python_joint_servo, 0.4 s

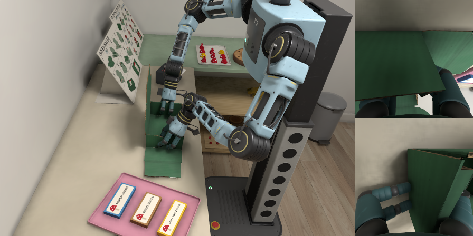R joints 75 40 -123 100 61 -29 -16, 416 -103 773, 16 36 -92, -5 93 35, 6, tips 19 -11 106, 19 11 107, -19 11 109, -19 -11 107. L joints 20 31 -68 108 -1 -80 -19, 412 104 786, 51 9 -86, -4 100 8, 0, tips 18 8 128, 19 -7 126, -19 -8 130, -19 11 131. Torso joints 760. Base. Camera 403 959 1558, -4 -80 -60, -100 1 5
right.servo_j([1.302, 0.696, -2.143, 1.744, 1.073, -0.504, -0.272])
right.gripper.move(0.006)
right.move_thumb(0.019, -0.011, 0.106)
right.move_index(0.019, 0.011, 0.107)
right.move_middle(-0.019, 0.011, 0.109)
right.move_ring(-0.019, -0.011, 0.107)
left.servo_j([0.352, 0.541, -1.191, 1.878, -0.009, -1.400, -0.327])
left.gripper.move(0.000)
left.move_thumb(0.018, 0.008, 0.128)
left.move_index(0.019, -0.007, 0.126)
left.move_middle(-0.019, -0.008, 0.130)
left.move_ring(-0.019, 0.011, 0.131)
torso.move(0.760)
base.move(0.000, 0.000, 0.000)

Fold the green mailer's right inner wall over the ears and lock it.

right.servo_j([1.083, 0.840, -1.979, 1.791, 0.560, -0.364, -0.096])
right.gripper.move(0.000)
right.move_thumb(0.019, -0.009, 0.106)
right.move_index(0.019, 0.007, 0.104)
right.move_middle(-0.019, 0.005, 0.104)
right.move_ring(-0.019, -0.007, 0.103)
left.servo_j([0.349, 0.538, -1.197, 1.855, -0.020, -1.385, -0.321])
left.gripper.move(0.008)
left.move_thumb(0.019, 0.011, 0.129)
left.move_index(0.019, -0.013, 0.128)
left.move_middle(-0.019, -0.009, 0.130)
left.move_ring(-0.019, 0.013, 0.130)
